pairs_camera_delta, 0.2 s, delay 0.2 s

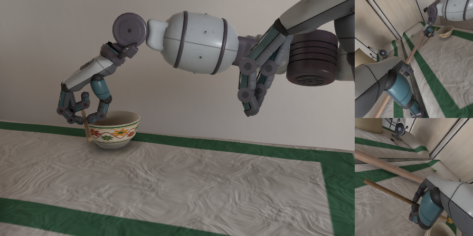R -225 14 918, -1 96 29, -99 3 -15, 0, tips 24 44 133, 28 70 135, 9 56 78. L 169 -20 475, 0 96 27, 96 7 -28, 119, tips 22 14 152, 30 -130 154, 6 -130 154. Camera 375, 0 -96 -27

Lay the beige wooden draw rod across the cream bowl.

R: position x=+17 y=-29 z=+80 rotation rx=+0.1 ry=+10.9 rz=+3.0 thumb thumb_x=+1 thumb_y=+4 thumb_z=-2 index index_x=+0 index_y=-4 index_z=-2 middle middle_x=+0 middle_y=+0 middle_z=+0 | L: position x=-1 y=+1 z=+0
